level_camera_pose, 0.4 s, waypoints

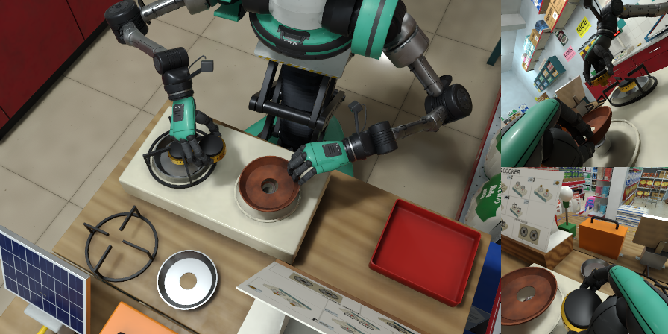R -124 940 608, 52 84 -16, -30 0 -95, 60, tips 15 9 124, 24 83 126, 6 85 125, -10 43 56, -22 42 51. L 74 991 574, -57 82 -7, 79 57 21, 0, tips 16 -38 123, 23 -52 125, 5 -50 124, -12 -49 122, -27 -49 109. Base. Camera 1150, -3 86 51, 100 3 0
R469735402552584484470500405060t500500500i500500500m500500500r500500500l500500500 L519748393443582493579557521000t500500500i500500500m500500500r500500500l500500500 B500500500

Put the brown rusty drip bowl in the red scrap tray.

R469735402552584484470500405046t501518499i499492500m500491498r500499500 L539733374453582467559557557000t500485495i497512494m499502499r500502499
